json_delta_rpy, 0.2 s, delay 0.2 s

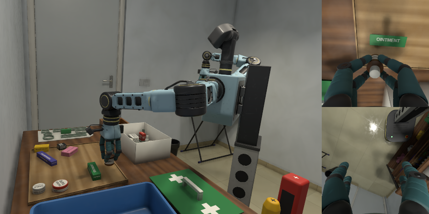R 262 -393 328, 0 0 -100, 0 100 0, 112, tips 19 -66 131, 19 66 131, -19 66 131, -19 -66 131. L 344 497 87, 0 0 -100, 88 -48 0, 11, tips 20 12 129, 19 -15 130, -19 -13 131, -19 12 130. Base. Camera -146 1064 439, 44 -88 -19, -88 -47 8

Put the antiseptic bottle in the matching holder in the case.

{"right": {"position": {"x": 0.6, "y": 0.1, "z": -0.1}}, "left": {"position": {"x": 23.4, "y": -46.1, "z": 18.8}, "grip": 0.00}}
